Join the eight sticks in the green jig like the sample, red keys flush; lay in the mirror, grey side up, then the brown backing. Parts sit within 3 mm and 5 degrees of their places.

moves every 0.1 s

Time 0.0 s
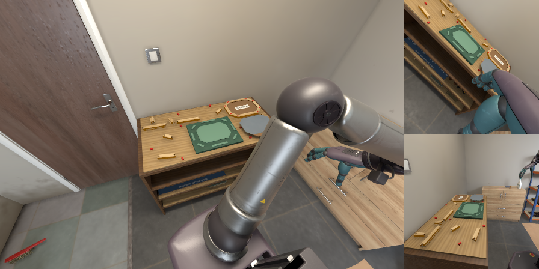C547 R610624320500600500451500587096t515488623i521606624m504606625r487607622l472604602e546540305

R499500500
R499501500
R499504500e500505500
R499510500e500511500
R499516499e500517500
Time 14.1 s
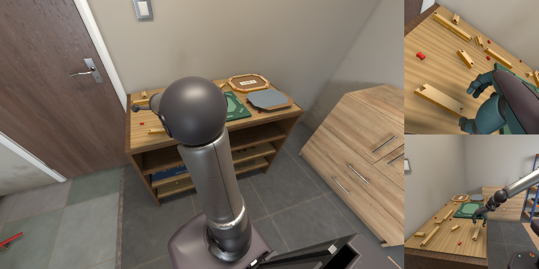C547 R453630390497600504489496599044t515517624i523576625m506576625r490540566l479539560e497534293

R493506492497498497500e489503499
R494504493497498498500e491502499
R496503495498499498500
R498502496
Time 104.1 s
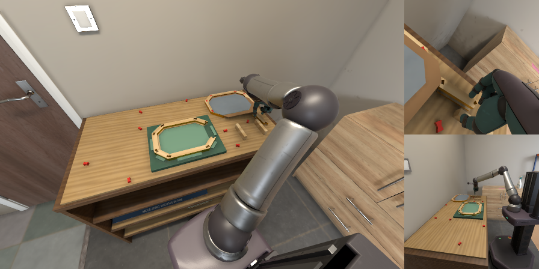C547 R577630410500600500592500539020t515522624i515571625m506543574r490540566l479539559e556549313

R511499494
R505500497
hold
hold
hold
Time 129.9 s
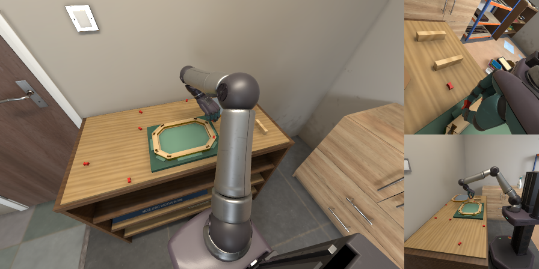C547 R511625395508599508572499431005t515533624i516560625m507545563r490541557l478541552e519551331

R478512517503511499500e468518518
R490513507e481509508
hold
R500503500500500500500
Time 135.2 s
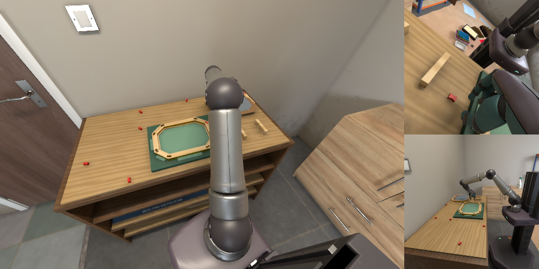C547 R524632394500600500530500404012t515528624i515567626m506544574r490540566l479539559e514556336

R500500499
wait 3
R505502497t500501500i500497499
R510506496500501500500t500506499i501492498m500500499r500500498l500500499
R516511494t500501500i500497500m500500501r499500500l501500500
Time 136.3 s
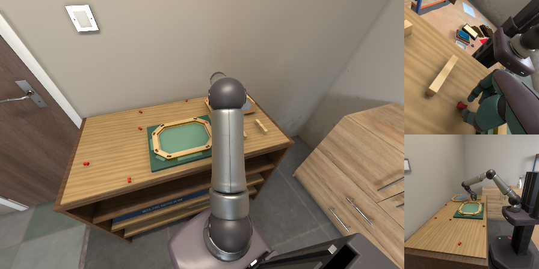C547 R530639392500600500528500404008t515530624i516563625m506544574r490540566l478539559e516556336

R502512499
R501507499
hold
hold
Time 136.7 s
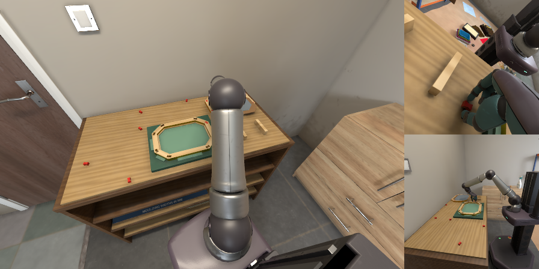C547 R531643392500600500528500404009t515529625i516564626m506544574r490540566l478539560e516557337

hold
Rt500506500i500494500
hold
R499499499t500506500i501493500
Rt500505500i501493500
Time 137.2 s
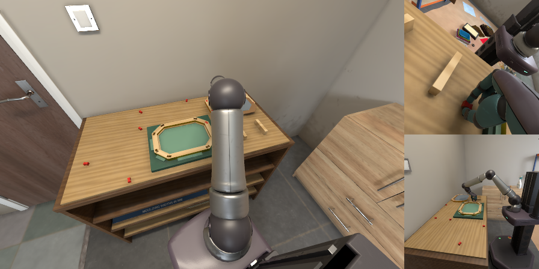C547 R531643392500600500528500404001t515535625i516558626m506544574r490540566l478539560e516557337

Rt500505500i501494500
R500499499t500502499
Rt500506498i501493497m500500499r500500499l501500499
Rt501512496i502488495m500500497r500500497l501500497
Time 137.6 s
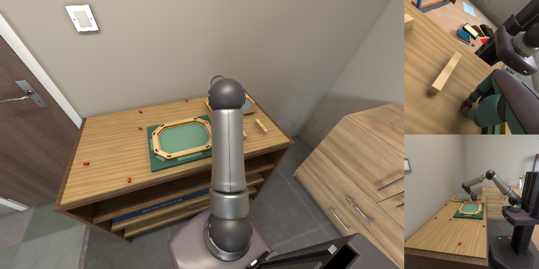C547 R530643392500600500528500404000t515536625i516555626m506544574r490540566l478539560e516557337

R500497499t501516494i502485493
R500487499t502516494i502486494m500500497r500500497l501500497
R500474498i503485494m500500497r500500497l501500497
R496461493500498500500t502514495m500500497
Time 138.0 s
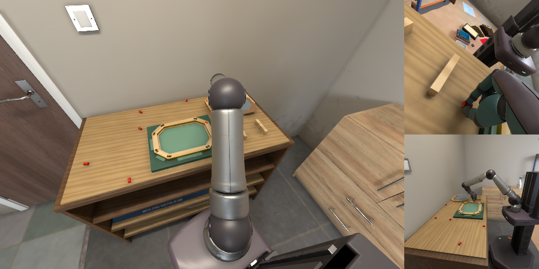C547 R530639392500600500528500404000t515538624i516555626m506544570r490540562l479539556e516556336

R489456484500495500500m500500497r500500497l500500498e497478477
R476465467500489500500m500500497r500500497l500500498e493469464
R464479451500483500500e489464453
R457491440500479500500m500500497r500501498l500501498e487465446
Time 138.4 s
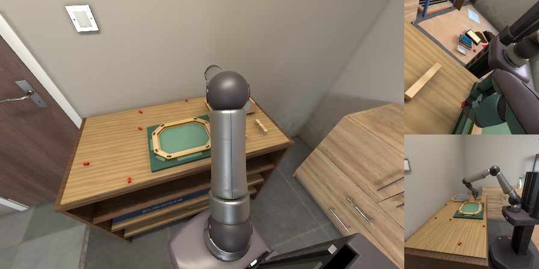C547 R523627382500600500539500408000t515538624i518555626m506544567r490540559l479539553e513546324

R455496438500478500500e489469446
R460498443499480500500t503514495m500500497
R467500453499483500500m500501498r499501499l500501499
R479507469499489500500
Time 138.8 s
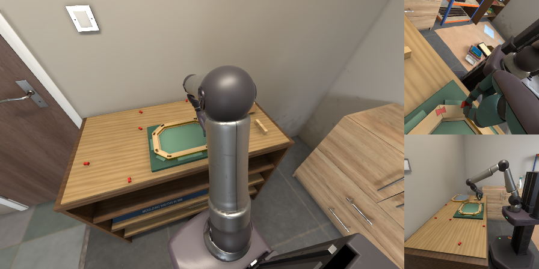C547 R509626363500600500561500421000t515538624i518555626m506544564r490541557l479540552e510536307

R489512483
R496511493500498500500r500501499l500501499
R499506498
R500501499500500500500
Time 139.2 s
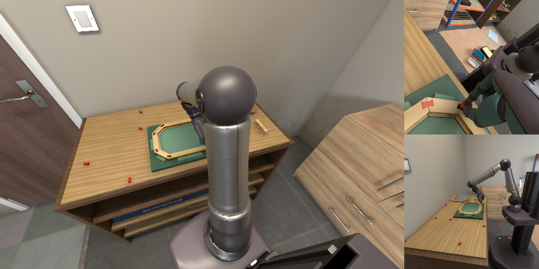C547 R506629358500600500565500424000t515538624i518555626m506545563r490542556l478542551e510536305

hold
hold
R501502500498504500500
R501504500497509500500
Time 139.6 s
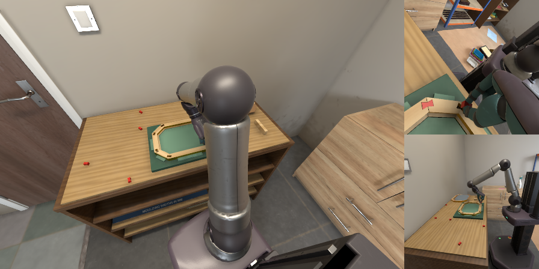C547 R506630359500600499563499422000t515538624i518555626m506545563r490542556l478542551e510536305

R502506500496512499500
R502507499496512499500t504514495r500501500
R501507499497508499500
R501506499
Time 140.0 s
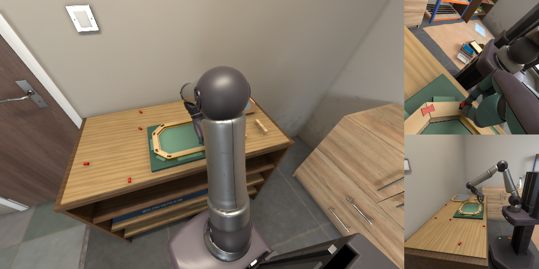C547 R506632358501600494553495415000t516538624i518555626m506545563r490543556l478542550e509538310

R501504499
R501503499
hold
R500501500
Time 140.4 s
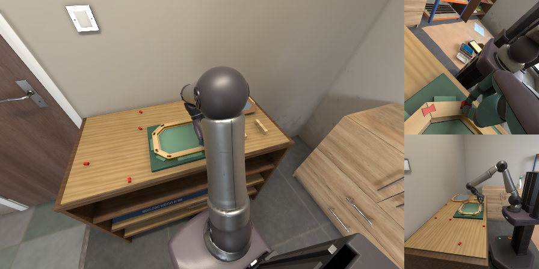C547 R506633358501600494552494415000t517538624i518555626m506545563r490543556l478542550e509539311

R500501500
hold
R501500499501500501500
R501500499503500502500
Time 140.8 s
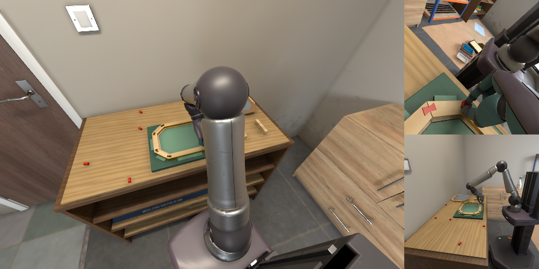C547 R506634358501600495552495415000t517538624i518555626m506545563r490543556l478542550e508539311

R501501499503500503500
R501501499503500503500
hold
R501501499
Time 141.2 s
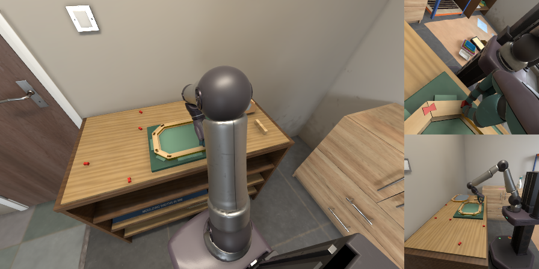C547 R506634358498600498552499415000t517538624i518555626m506545563r490543556l478542550e509538309

hold
R501501499
hold
Rt502511497i501488496
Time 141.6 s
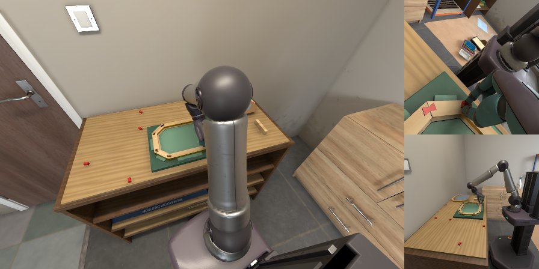C547 R506634358498600498552499415000t516538624i518555626m506545563r490543556l478542550e509538309

Rt501504499i500496499
R501500499t500499500i500501500
Rt500497500i500504500
Rt501496500i500505500
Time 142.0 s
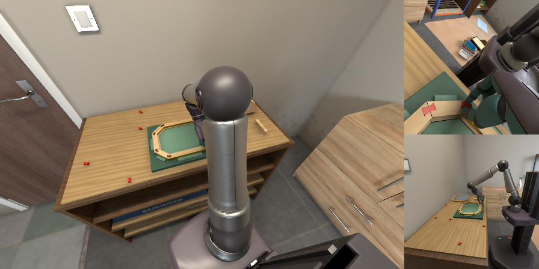C547 R506634358498600498552499415001t516535624i518557626m506545563r490543556l478542550e509537309

R500496500501500501500t500492499i498510499m500500502r500499502l500498504
R499492501t499491500i498508500m500499507r500498506l500499503
R498490505503500502500t499496500i499504500m500499505r500499504l501498506
R496491508504500502500t499500500i499501500m500497505r500499503l501499503
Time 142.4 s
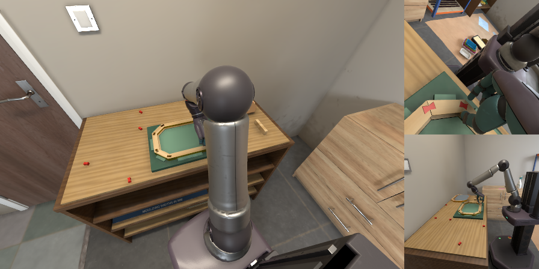C547 R505631359496600500553502415012t515527624i516565626m506544569r490541561l478540555e510537308

R496494509504500502500i499499500m500499504r500500502l500500502
R496498508504500502500l500500502
R497504505m500500502r500500502
R499508502m500501502r500500502
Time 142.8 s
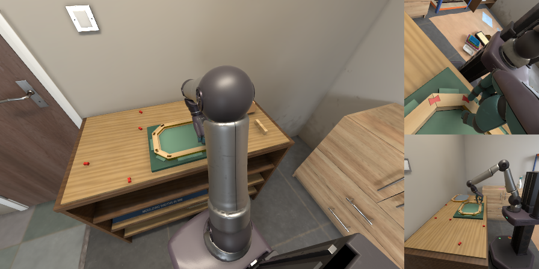C547 R504631362494600504552506415009t515529624i515565626m506542572r490541563l478539558e510537307

R500510500r500500502l501500502
R501509500r500500502
R501506499m500501501
R501502499r500499501
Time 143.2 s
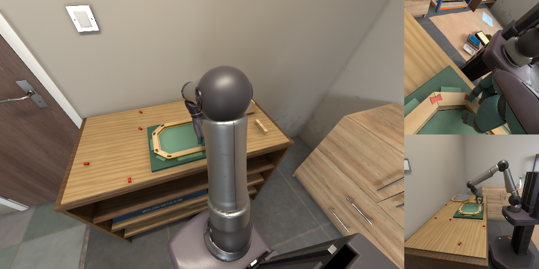C547 R504634362494600504552506415009t515529624i515564625m507544574r490541565l479539559e509537309

R500492500
R498482498500499501500i500501500
R486476491500492500500
R471479481500484500500
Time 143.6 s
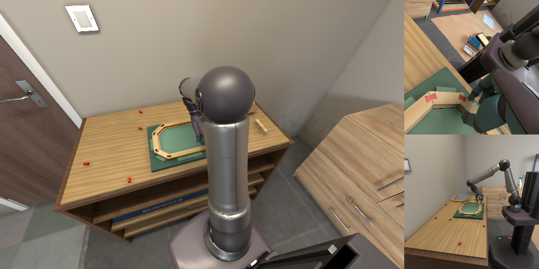C547 R501628361494600503557506418010t515529624i515564625m507544574r490540566l479539559e509536306

R455487472500476499500e496493480
R445495467500472499500
R441500464500469498500
R440501463500468499500
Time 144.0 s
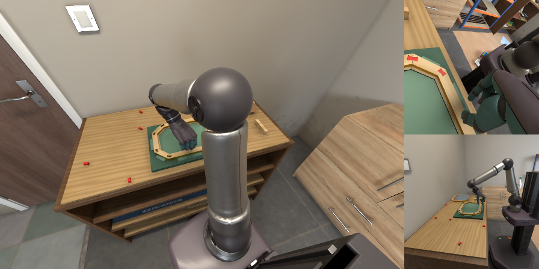C547 R482626350495600502581505442010t515529624i515564625m507544574r490540566l479539559e507534300

R440502462500467499500
R440502463500468499500
R439502463500468499500
R439502463500468499500
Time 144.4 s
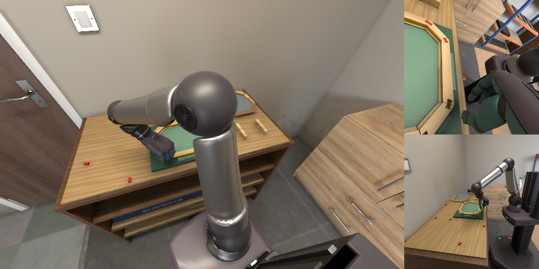C547 R460627336497600500598503478010t515529624i515564625m507544574r490540566l479539559e501535298

R440501462500468499500e475508504
R440502462500468499500e472510505
R440501463501468499500e469511504
R441502463501468499500e466513502
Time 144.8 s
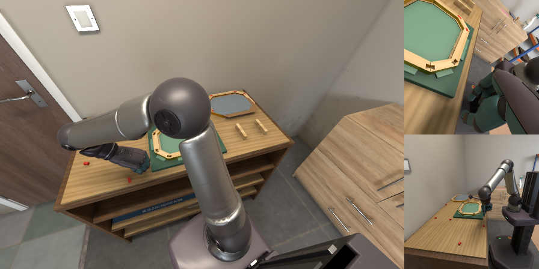C547 R438628323499600499598501518010t515529624i515564625m507544574r490540566l479539559e491538299

R448501467501471499500
R457503472500476500500
R472507482500484500500
R485511490
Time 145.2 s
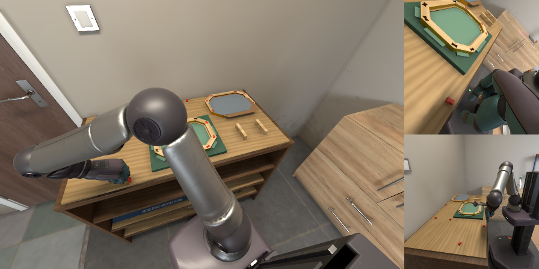C547 R424629314500600500590500544010t515529624i515564625m507544574r490540566l479539559e481542299

R495509496500497500500
R499505498
hold
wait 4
R502499501
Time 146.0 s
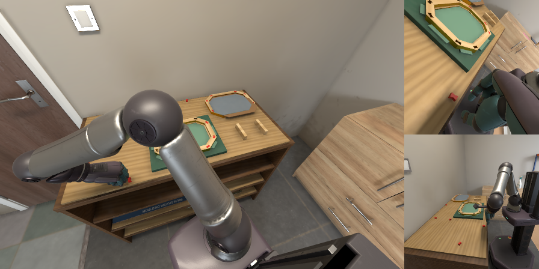C547 R423631314500600499589500545010t515529624i515564625m507544574r490540566l479539559e479543299

hold
hold
hold
R503503504
R505507509501500501500
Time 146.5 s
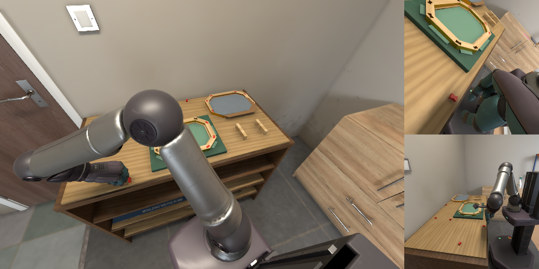C547 R423632314500600499589500545010t515529624i515564625m507544574r490540566l479539559e479543299

R507512516
R507516518
R506519515
R504520509
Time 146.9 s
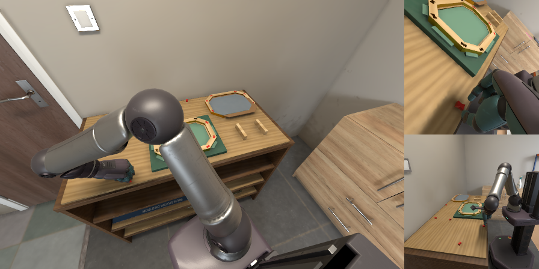C547 R425637320500600500589500545010t515529624i515564625m507544574r490540566l479539559e479544301

R503517504
R502513501
R502507500
hold
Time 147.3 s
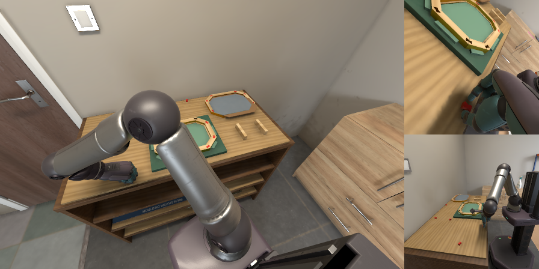C547 R426642321500600500589500545010t515529624i515564625m507544574r490540566l479539559e478545302

hold
hold
Rt500504500i500495500
hold
Ri501495500
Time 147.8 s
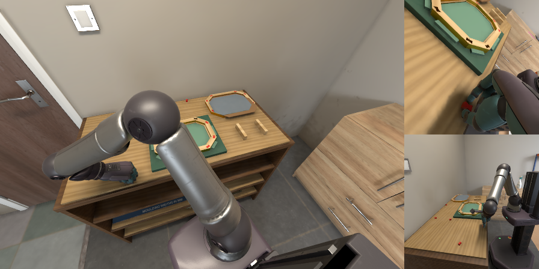C547 R426643321500600500589500545006t515531624i515561626m507544574r490540566l479539559e477545302

Rt500503500i501495500
Rt500503500i501495500
Rt500503500i501495500
Rt500503500i501495500
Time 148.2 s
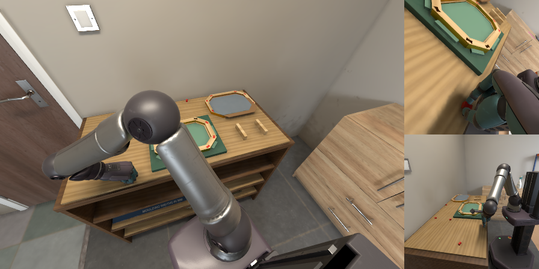C547 R426643321500600500589500545000t515534624i516556626m507544574r490540566l479539559e477545302

Rt499500500i500498499
Rt500505498i500494497m500500499r500500499l500500499
Rt501510497i501490496m500500497r500500497l500500497
R501498500t502513496i502489496
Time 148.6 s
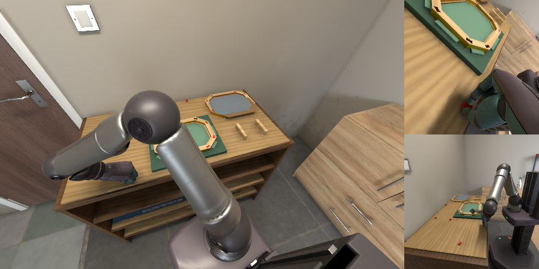C547 R426643321500600500589500545000t515535624i516554625m507544573r490540565l479539558e477545302

R501488500i502489496m500500497r500500497
R502475500500499500500t502512496i502488495m500500497r500500497l501501498e510494498
R505461505m500500497l501501498
R510455512500497500500m500500497r500500497l501501498
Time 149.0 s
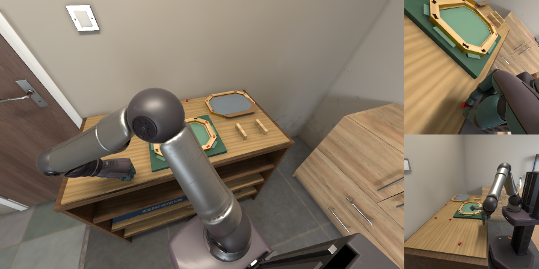C547 R426635322500600500589500546000t515536624i516553625m507544569r490540561l479540555e481543301

R522464529500494500500i502489496m500500497r500500497l500500498
R534479545500490500500
R542491557500488500500m500500497r500501498l500500498
R544495559501488500500
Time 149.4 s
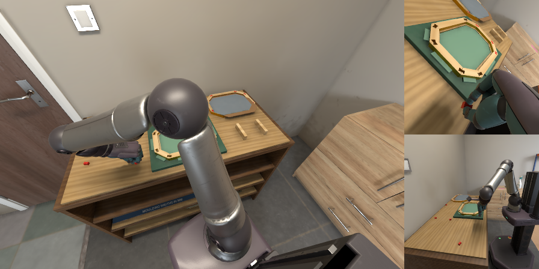C547 R435626335499600500584501554000t515536624i517554625m507544566r490540558l479540553e492538299

R540497553501489500500t501513496i502487495m500500497l500501498
R534499544501491500500m500501498r499501499e521494500
R522506529500494500500t502513496
R512512515500496500500r500501499
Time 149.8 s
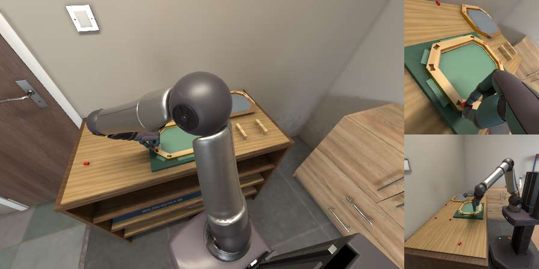C547 R447626352499600500577500564000t515536624i516553625m507545563r490541557l478541551e500535299

R505512505
hold
Rr499502499
hold
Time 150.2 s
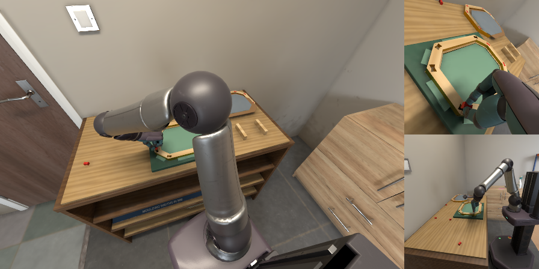C547 R448629353500600500576500565000t515536624i516553625m507545563r490543556l478541551e499536300

hold
R502503498504505497500
R502507497506509495500
R501509497505509496500
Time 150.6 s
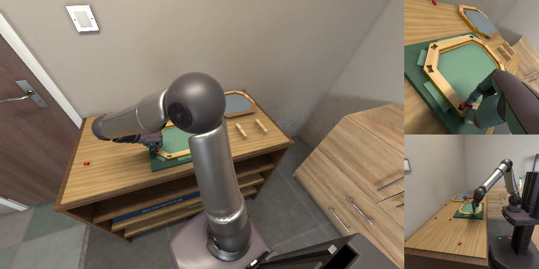C547 R448631353503600504580495560000t515536624i516553625m507545563r490543556l478541551e497537301

R501508498
R502505500
R502503500
hold
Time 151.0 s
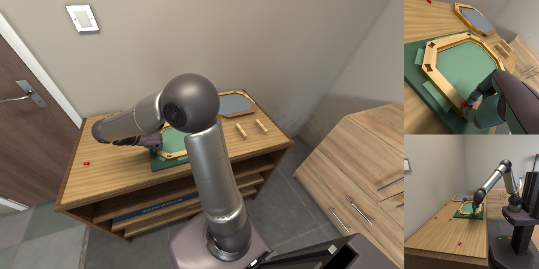C547 R449633353504600505582493557000t515536624i516553625m507545563r490543556l478541551e495538302

R501501499
R500500499
R500500499
R500500499499500501500
